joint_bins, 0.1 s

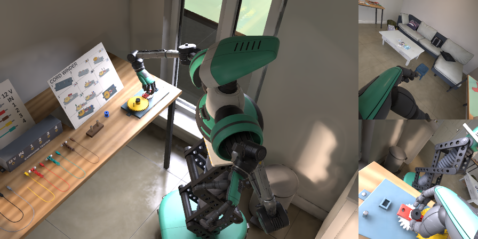R joints 6 65 -12 57 87 -104 -159, 245 -577 65, 2 0 -100, -66 75 -1, 28, tips 15 25 124, 24 68 125, 6 68 125, -10 40 66, -22 39 59. L joints -27 54 102 144 66 -115 107, 222 502 569, 85 -1 -53, 8 -98 15, 96, tips 15 12 123, 21 -106 124, 4 -106 125, -13 -107 122, -28 -104 102. Torso joints 341. Base. Camera 497 1119 1613, -18 -67 -72, -98 18 8

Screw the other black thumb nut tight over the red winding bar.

128 128 128 128 129 128 129 48 128 128 128 128 128 128 128 128 128 128 128 128 128 128 128 128 128 128 128 128 128 128 255 128 128 128 128 128 128 128 128 128 128 128 128 128 128 128 128 128 128 128
